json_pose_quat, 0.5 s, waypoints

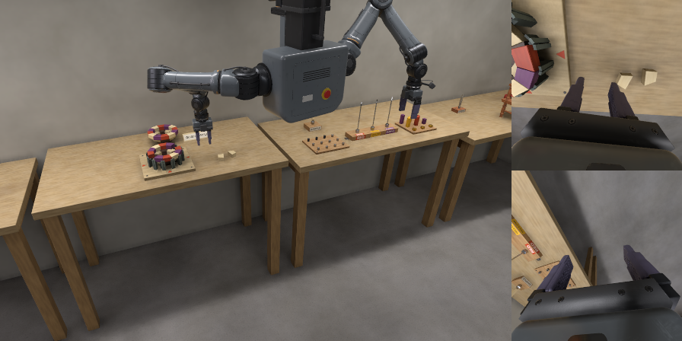R -111 -576 1108, 0 0 -100, -94 34 0, 94. L 402 293 968, 1 0 -100, -29 -96 -1, 46. Base. Camera -1149 907 1782, 74 -44 -51, -52 -86 -2
{"right": {"position": [-0.111, -0.576, 1.108], "rotation": [0.000, 0.576, -0.817, 0.002], "gripper": 0.094}, "left": {"position": [0.402, 0.293, 0.968], "rotation": [0.002, -0.989, 0.146, -0.004], "gripper": 0.046}, "base": [0.000, 0.000, 0.000]}

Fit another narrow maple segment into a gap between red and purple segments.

{"left": {"position": [0.369, 0.224, 0.922], "rotation": [0.001, -0.981, 0.196, -0.002]}}
